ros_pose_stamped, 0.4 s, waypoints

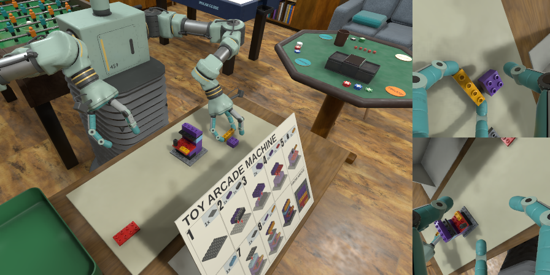R 476 -256 186, 57 12 -82, -80 -17 -58, 87, tips 0 -52 147, 45 25 146, -44 25 147. L 606 90 38, 57 4 -82, 82 6 57, 72, tips 0 43 146, 39 -21 146, -39 -21 146. Base. Camera 957 -500 656, -45 56 -69, 75 66 5
right_pose: {position: {x: 0.4758, y: -0.2563, z: 0.1856}, orientation: {x: -0.741, y: 0.599, z: -0.191, w: 0.235}}
right_gripper: {position: 0.0867}
right_thumb: {thumb_x: 0.0000, thumb_y: -0.0515, thumb_z: 0.1467}
right_index: {index_x: 0.0446, index_y: 0.0255, index_z: 0.1465}
right_middle: {middle_x: -0.0443, middle_y: 0.0254, middle_z: 0.1467}
left_pose: {position: {x: 0.6063, y: 0.0899, z: 0.0378}, orientation: {x: 0.652, y: 0.696, z: 0.219, w: 0.206}}
left_gripper: {position: 0.0716}
left_thumb: {thumb_x: 0.0000, thumb_y: 0.0431, thumb_z: 0.1462}
left_index: {index_x: 0.0386, index_y: -0.0212, index_z: 0.1464}
left_middle: {middle_x: -0.0389, middle_y: -0.0212, middle_z: 0.1464}
base: {forward: 0.0000, left: 0.0000, turn_left: 0.000}

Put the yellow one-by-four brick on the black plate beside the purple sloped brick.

right_pose: {position: {x: 0.4760, y: -0.2564, z: 0.1855}, orientation: {x: -0.741, y: 0.599, z: -0.191, w: 0.235}}
right_gripper: {position: 0.0869}
right_thumb: {thumb_x: 0.0000, thumb_y: -0.0518, thumb_z: 0.1467}
right_index: {index_x: 0.0448, index_y: 0.0255, index_z: 0.1464}
right_middle: {middle_x: -0.0441, middle_y: 0.0262, middle_z: 0.1467}
left_pose: {position: {x: 0.6065, y: 0.0892, z: 0.0587}, orientation: {x: 0.659, y: 0.689, z: 0.220, w: 0.206}}
left_gripper: {position: 0.0708}
left_thumb: {thumb_x: 0.0000, thumb_y: 0.0439, thumb_z: 0.1463}
left_index: {index_x: 0.0375, index_y: -0.0214, index_z: 0.1463}
left_middle: {middle_x: -0.0375, middle_y: -0.0215, middle_z: 0.1463}
base: {forward: 0.0001, left: 0.0001, turn_left: 0.000}
